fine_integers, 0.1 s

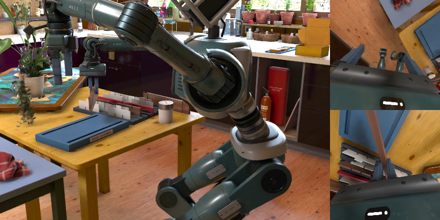R 509 -376 139, 0 2 -100, 100 8 1, 11. L 482 195 330, 0 0 -100, 0 -100 0, 110. Base. Camera 184 1298 564, 0 -96 -29, -100 0 0
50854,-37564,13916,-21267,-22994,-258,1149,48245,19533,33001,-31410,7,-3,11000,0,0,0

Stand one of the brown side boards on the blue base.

52386,-35052,13997,-23135,-21110,-262,28,48230,19551,33006,-31418,11,0,11000,-15,-3,0
